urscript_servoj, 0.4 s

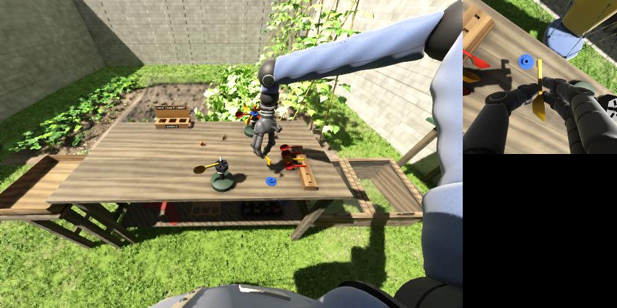R joints 114 34 -122 106 -73 31 41, 676 -189 984, -30 3 -95, -43 89 16, 1, tips 0 -12 176, 15 12 178, -15 11 178. Torso joints 690. Base. Camera 139 -10 1509, 72 -3 -70, -5 -100 0
servoj([1.9946, 0.5847, -2.1224, 1.8467, -1.2742, 0.5452, 0.7106])
rq_move(253)
set_thumb([0.000, -0.012, 0.176])
set_index([0.015, 0.012, 0.178])
set_middle([-0.015, 0.011, 0.178])
set_torso([0.690])
set_base([0.000, 0.000, 0.0000])

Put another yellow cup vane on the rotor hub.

servoj([1.9247, 0.5432, -1.9389, 1.8266, -1.2062, 0.5214, 1.3852])
rq_move(255)
set_thumb([0.000, 0.001, 0.170])
set_index([0.015, 0.004, 0.174])
set_middle([-0.015, -0.001, 0.173])
set_base([0.000, 0.000, 0.0003])
